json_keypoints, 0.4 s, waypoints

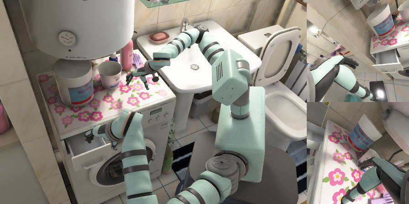R 541 -177 937, 0 0 -100, 100 0 0, 81, tips 13 -10 103, 18 89 104, 3 90 105. L 526 247 1047, 2 -3 -100, -100 5 -3, 77, tips 13 6 104, 18 -84 105, 3 -85 105. Camera 272 726 1825, 14 -68 -72, -96 -28 8
{"right": {"points": [540.9, -177.5, 1057.1, 490.3, -177.5, 937.3, 590.9, -177.4, 937.0], "thumb": [12.6, -10.3, 103.3], "index": [17.8, 89.0, 104.3], "middle": [3.4, 89.6, 105.3]}, "left": {"points": [523.2, 250.4, 1167.3, 477.6, 249.3, 1046.2, 574.7, 244.6, 1048.7], "thumb": [12.9, 5.6, 104.3], "index": [17.8, -83.8, 105.4], "middle": [3.5, -84.6, 105.2]}}

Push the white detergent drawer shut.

{"right": {"points": [540.8, -176.9, 1057.2, 490.3, -177.0, 937.3, 590.9, -177.0, 937.1]}, "left": {"points": [514.8, 258.4, 1080.8, 494.6, 250.9, 955.6, 574.7, 231.9, 971.9], "thumb": [12.9, -4.4, 105.6], "index": [17.7, -76.7, 105.7], "middle": [3.5, -79.0, 105.2]}}
